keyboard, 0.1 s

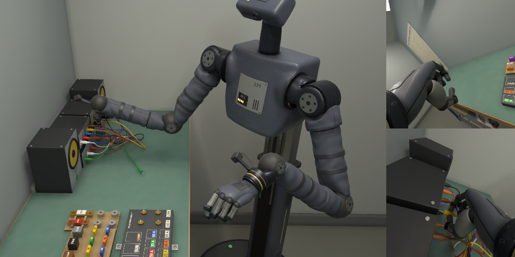R -415 815 1525, -25 95 21, 19 -17 97, 2, tips 17 33 107, 20 55 108, 6 45 62, -10 43 55, -22 42 51. L 66 665 710, -44 82 -37, 62 57 53, 9, tips 18 -30 106, 18 -65 108, 7 -43 74, -10 -40 66, -21 -39 59. Base. Camera 929, 1 48 88, 100 -2 0

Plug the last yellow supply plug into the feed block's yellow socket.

R> a1 x1
